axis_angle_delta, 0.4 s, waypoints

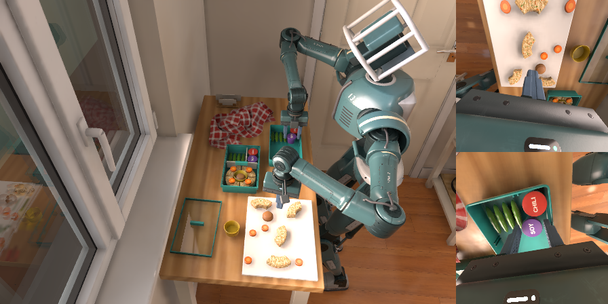R 302 -68 41, 0 0 -100, -100 1 0, 46. L 365 398 152, 1 0 -100, 98 -20 1, 0. Base. Camera 438 1136 1099, 9 -71 -70, -100 -10 -3

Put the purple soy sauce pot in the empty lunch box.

right position: 0.0 0.0 0.8; gripper: 4.6
left rotation: -0.17 -0.33 -0.93 0.1; gripper: 0.0
